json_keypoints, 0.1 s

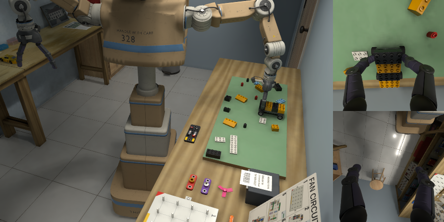R 404 -369 404, 0 0 -100, 0 100 0, 126, tips 0 -74 146, 0 74 147. L 59 642 76, 0 0 -100, -97 25 0, 57, tips 0 36 146, 0 -37 146. Base. Camera 1374 272 892, -82 -10 -57, -12 99 0
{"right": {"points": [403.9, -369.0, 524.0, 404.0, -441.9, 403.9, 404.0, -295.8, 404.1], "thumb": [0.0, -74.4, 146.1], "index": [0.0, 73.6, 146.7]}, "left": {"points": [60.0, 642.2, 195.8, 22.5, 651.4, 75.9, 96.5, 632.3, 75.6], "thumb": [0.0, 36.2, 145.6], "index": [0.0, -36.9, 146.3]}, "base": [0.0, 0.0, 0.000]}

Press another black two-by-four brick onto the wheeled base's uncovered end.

{"right": {"points": [403.7, -369.0, 524.1, 403.8, -442.0, 404.0, 403.9, -295.9, 404.1]}, "left": {"points": [60.0, 642.3, 191.3, 29.7, 649.7, 71.5, 89.4, 634.4, 71.2], "thumb": [0.0, 2.9, 134.8], "index": [0.0, 11.0, 127.4]}, "base": [-0.1, 0.0, 0.000]}
